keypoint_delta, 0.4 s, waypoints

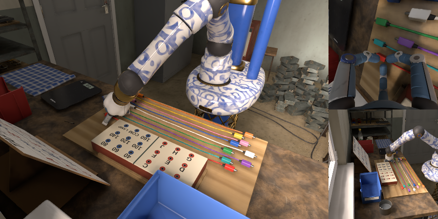R -195 494 658, -42 80 43, 56 61 -57, 17, tips 0 -17 133, 14 8 132, -14 8 132. Base. Camera 521, 2 58 82, 100 -3 0

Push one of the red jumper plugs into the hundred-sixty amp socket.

R501508500496498502501503497t500500500i501501500m499501500
